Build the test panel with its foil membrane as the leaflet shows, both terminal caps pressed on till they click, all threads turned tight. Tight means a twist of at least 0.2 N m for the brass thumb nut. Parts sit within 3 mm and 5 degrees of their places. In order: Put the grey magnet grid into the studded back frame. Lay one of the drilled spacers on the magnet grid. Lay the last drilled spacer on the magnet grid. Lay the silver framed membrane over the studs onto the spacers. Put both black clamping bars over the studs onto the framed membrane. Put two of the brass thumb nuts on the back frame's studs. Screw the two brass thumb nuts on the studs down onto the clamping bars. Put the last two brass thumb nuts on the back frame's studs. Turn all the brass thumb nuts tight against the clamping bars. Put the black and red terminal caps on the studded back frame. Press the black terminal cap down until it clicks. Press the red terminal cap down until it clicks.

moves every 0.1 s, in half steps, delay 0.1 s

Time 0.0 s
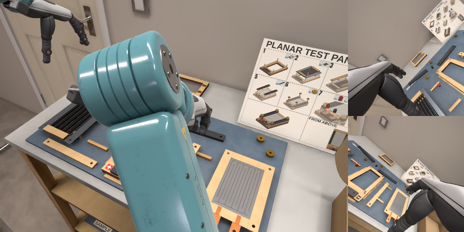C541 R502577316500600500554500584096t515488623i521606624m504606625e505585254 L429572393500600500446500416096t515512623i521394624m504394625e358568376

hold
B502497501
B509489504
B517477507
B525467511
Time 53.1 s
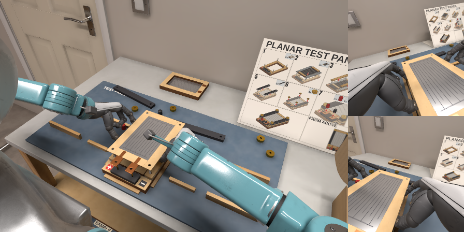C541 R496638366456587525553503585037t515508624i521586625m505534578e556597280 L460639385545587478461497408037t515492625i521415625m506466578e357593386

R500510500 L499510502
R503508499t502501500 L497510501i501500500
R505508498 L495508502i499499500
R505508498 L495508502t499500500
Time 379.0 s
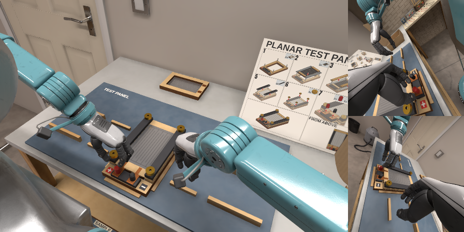C541 R507619335500600500462500592026t515526624i524567626m507567625e560567255 L458628351500600500402500520026t515474625i524433625m507433626e372564390

L432460568500484500500e396484473
L424466578500482500500e388500466
Re502498501 L420468581500480500500e393510459
L426468577500480500500
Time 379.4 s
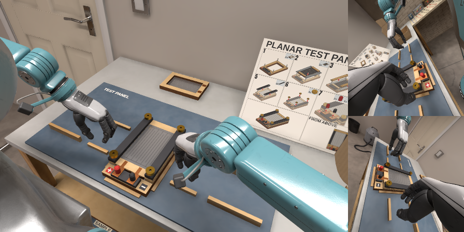C541 R507619335500600500462500592026t515526624i524567626m507567625e560567255 L443618367501600500400501507026t515474625i524433625m507433626e345562382

L434472569499484502500
L450478552499488502500
L467486534502492501500
L484494517502496501500
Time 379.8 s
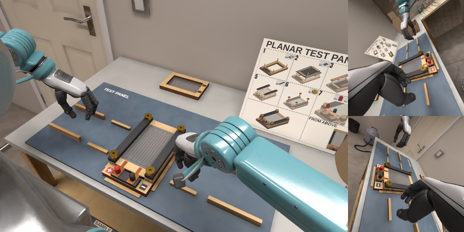C541 R507619335500600500462500592026t515526624i524567626m507567625e560567255 L430613379501600500400501496026t515474625i524433625m507433626e334564376

L495500506
hold
hold
hold
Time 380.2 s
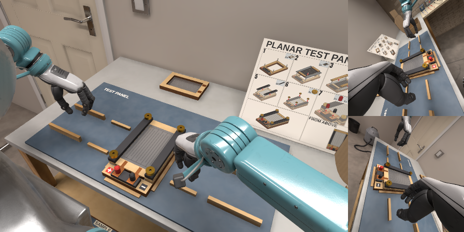C541 R507619335500600500462500592026t515526624i524567626m507567625e560567255 L429613381500600500400500495026t515474625i524433625m507433626e333565375

hold
hold
hold
hold
